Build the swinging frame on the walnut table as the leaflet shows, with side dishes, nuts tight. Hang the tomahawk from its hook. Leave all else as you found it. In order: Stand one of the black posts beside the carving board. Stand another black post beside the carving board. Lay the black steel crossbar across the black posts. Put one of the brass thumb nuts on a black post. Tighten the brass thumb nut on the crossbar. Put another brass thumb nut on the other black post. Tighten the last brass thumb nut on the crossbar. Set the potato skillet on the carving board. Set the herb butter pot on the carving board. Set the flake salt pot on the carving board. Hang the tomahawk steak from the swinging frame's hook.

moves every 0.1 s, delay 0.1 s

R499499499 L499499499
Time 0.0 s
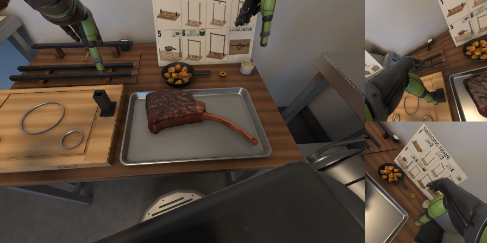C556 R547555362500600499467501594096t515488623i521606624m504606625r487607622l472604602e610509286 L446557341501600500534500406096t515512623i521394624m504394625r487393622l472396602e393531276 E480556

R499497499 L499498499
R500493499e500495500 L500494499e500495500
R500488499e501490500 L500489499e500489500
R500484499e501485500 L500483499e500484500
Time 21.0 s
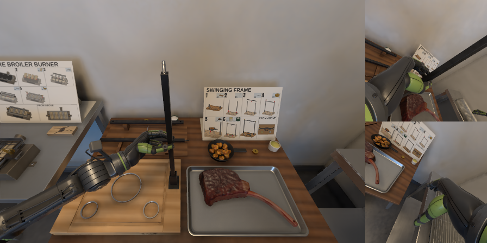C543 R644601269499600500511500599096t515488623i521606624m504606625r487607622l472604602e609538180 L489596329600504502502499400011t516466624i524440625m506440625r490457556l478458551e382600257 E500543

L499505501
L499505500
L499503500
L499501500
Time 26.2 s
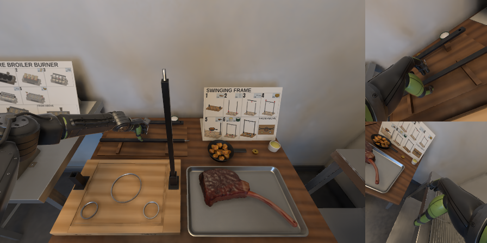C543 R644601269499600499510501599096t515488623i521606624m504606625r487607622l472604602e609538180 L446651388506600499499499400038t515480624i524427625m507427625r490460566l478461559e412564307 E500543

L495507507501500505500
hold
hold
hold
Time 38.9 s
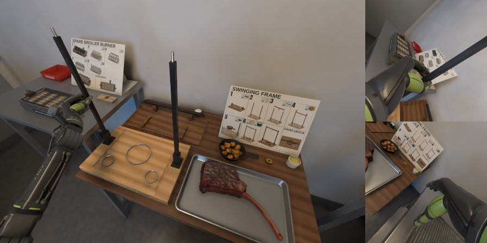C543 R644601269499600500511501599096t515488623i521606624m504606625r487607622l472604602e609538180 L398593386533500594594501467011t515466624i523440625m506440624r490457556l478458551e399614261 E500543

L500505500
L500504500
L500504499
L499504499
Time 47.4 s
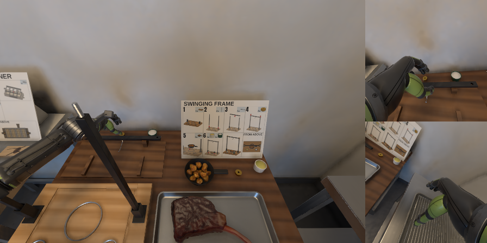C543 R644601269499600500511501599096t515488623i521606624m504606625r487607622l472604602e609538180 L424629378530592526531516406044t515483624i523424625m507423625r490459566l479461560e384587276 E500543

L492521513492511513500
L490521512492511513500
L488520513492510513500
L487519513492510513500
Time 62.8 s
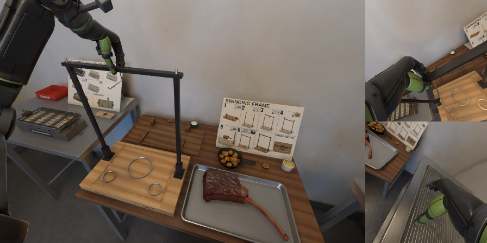C537 R649603227499600500537501593096t515488623i521606624m504606625r487607622l472604602e592540152 L447540376505600506477507403022t515469626i521433628m504432628r490459566l479461560e400546312 E516537

Lt500515499i501489498m502489498
L500499500t501511499i502493498m503495498
Li502499499
L499496500t500501500i501501500
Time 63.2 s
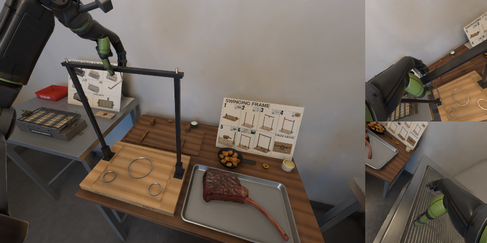C537 R649603227499600500537501593096t515488623i521606624m504606625r487607622l472604602e592540152 L447540376505600506476507403046t515483624i522422626m506422626r490459566l479461560e400546312 E516537

L499481500i501502500m500501500
L499467499m500501500
L500473499t500499500
hold
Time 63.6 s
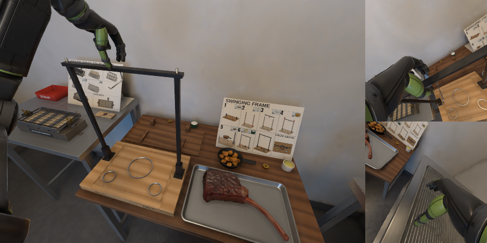C537 R649603227499600500537501593096t515488623i521606624m504606625r487607622l472604602e592540152 L447531376505600506476507403045t515483624i524424625m506423625r490459566l479461560e404540313 E516537

hold
hold
hold
hold
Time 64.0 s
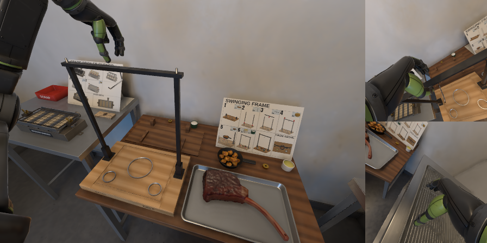C537 R649603227499600500537501593096t515488623i521606624m504606625r487607622l472604602e592540152 L447530376505600506476507403045t515483624i524424625m506423625r490459566l479461560e404540313 E516537

Lt500501500i500498500m500501500
Lt500507501i498491501m499511495
Lt500517501i495482501m499525479
Lt500524500i493476499m500531460
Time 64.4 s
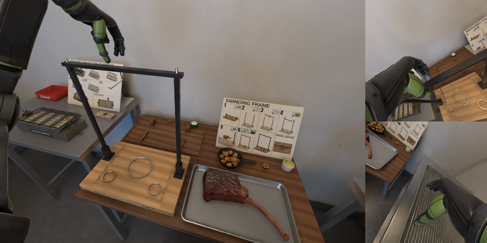C537 R649603227499600500537501593096t515488623i521606624m504606625r487607622l472604602e592540152 L447530376505600506476507403050t515490625i522414627m505437618r490459566l479461560e404540314 E516537

L499499500t500522498i494482498m501519462
Li496489497m501507473
hold
Li499498499m500501494
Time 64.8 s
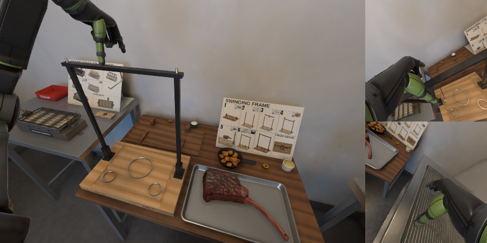C537 R649603227499600500537501593096t515488623i521606624m504606625r487607622l472604602e592540152 L447530376505600506477507403071t515511623i515395624m506456577r490459566l479461560e404540313 E516537

hold
hold
hold
hold
R499492500 L486490484504497496500t500489502i500507501
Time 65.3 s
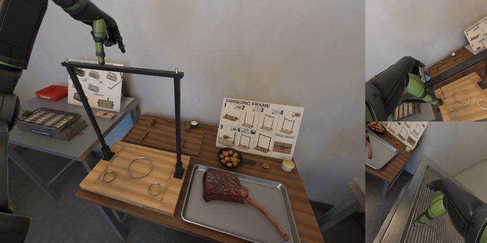C537 R649603227499600500537501593096t515488623i521606624m504606625r487607622l472604602e592540152 L447530376505600506476507403070t515512623i515397625m506457575r490459566l479461560e404540314 E516537

R499485499 L473483469509494492500t500484501i500512500
R498481498 L462491463511492491500t500486501i500510500
R498480498 L460507466510490492500t500490500i500505499
R499481499 L462523473508489495500t500489500i500509500
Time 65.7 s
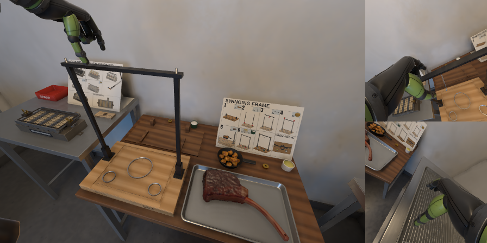C537 R649597227499600500537500593096t515488623i521606624m504606625r487607622l472604602e591538152 L434527363514597522490523403047t515496625i515410626m506457575r490459566l479461560e388547301 E516537

R500482500 L467534480505490497500t500489500i500511500
R501483501 L472541486503490499500t500497500
R501483501 L475544490502489500500t500498500i500503500
R501483500 L478547492502489501500t500502500i500501500e479502446
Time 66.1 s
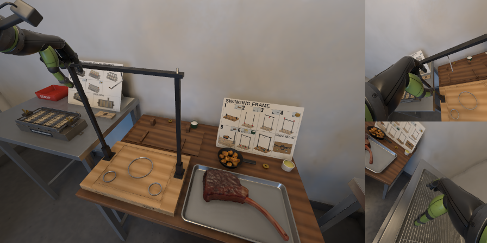C537 R649589227499600500537500593096t515488623i521606624m504606625r487607622l472604602e590537152 L421544356512595530506530405034t515488625i515420626m506457575r490459566l479461560e374553277 E516537

R501482500 L480548494502489502500t500493499i500509499m500500498r500500499l500500499e487500453
R500482501 L482549497501488502500t500498500i500501500m500499500r500500501l501500500
R500482501 L485550500501488502500t501491499i501508499m500500499r500500499l500500499
R501482501 L488551502501487503500t500501500i500496500m500500501r500500501l500500501
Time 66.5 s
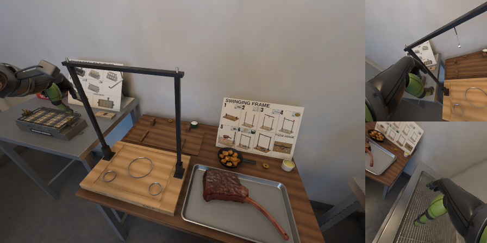C537 R649581227500600500537500593096t515488623i521606624m504606625r487607622l472604602e590535152 L412564355503594534521533408028t515483624i515425625m506456574r490459566l479461559e369552260 E516537

R501483501 L491551504500486503500
R501483501e502500501 L495551507500485504500
R500484501e504506500 L499551510500485505500
R500489501e503506500 L505550514500484505500
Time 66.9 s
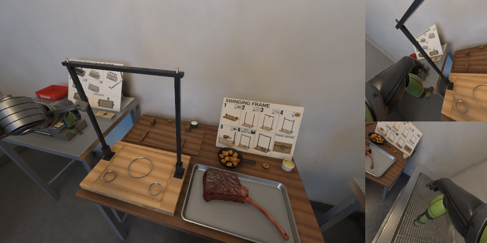C537 R649574227499600500537500593096t515488623i521606624m504606625r487607622l472604602e590535153 L409587357491594534538535414030t515484624i515422625m506457574r490460566l478461560e370552264 E516537

Re502502501 L509548518499483505500
L516544524499482505500
L522538529498482505500
L529532533498483505500e541530565
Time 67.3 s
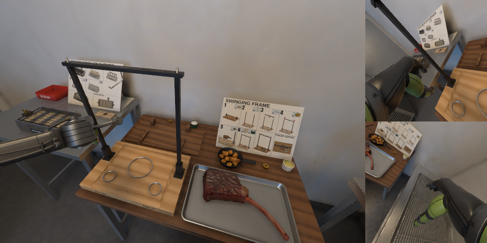C537 R649573227499600500537500593096t515488623i521606624m504606625r487607622l472604602e591536152 L415606366477593528557536426031t515484624i515422625m506457574r490459566l478461560e379563288 E516537

L532524536497485504500
L533516539496489502500
L530513542495492499500
L522511546495496496500
